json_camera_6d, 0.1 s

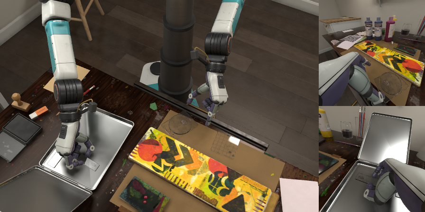R -226 169 967, 42 71 57, -51 70 -50, 2, tips 18 31 105, 19 63 105, 7 33 70, -8 29 64, -17 31 57. L 128 19 1012, -50 70 51, -50 -72 49, 55, tips 15 3 123, 16 -98 120, 6 -36 87, -9 -32 78, -18 -32 70. Camera 896, 0 -58 -81
{"right": {"position": [-0.226, 0.169, 0.967], "rotation": [0.750, 0.083, -0.656, -0.511, 0.702, -0.496], "gripper": 0.002, "thumb": [0.018, 0.031, 0.105], "index": [0.019, 0.063, 0.105], "middle": [0.007, 0.033, 0.070], "ring": [-0.008, 0.029, 0.064], "little": [-0.017, 0.031, 0.057]}, "left": {"position": [0.128, 0.019, 1.012], "rotation": [-0.707, 0.014, -0.707, -0.500, -0.717, 0.486], "gripper": 0.055, "thumb": [0.015, 0.003, 0.123], "index": [0.016, -0.098, 0.120], "middle": [0.006, -0.036, 0.087], "ring": [-0.009, -0.032, 0.078], "little": [-0.018, -0.032, 0.070]}}

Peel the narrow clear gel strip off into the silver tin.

{"right": {"position": [-0.226, 0.174, 0.975], "rotation": [0.752, 0.086, -0.654, -0.512, 0.701, -0.497], "gripper": 0.000, "thumb": [0.018, 0.032, 0.104], "index": [0.020, 0.061, 0.104], "middle": [0.007, 0.033, 0.070], "ring": [-0.008, 0.029, 0.063], "little": [-0.016, 0.030, 0.058]}, "left": {"position": [0.116, 0.012, 1.020], "rotation": [-0.654, 0.069, -0.753, -0.588, -0.673, 0.449], "gripper": 0.058, "thumb": [0.015, 0.005, 0.122], "index": [0.015, -0.099, 0.120], "middle": [0.006, -0.037, 0.087], "ring": [-0.009, -0.032, 0.077], "little": [-0.018, -0.032, 0.071]}}
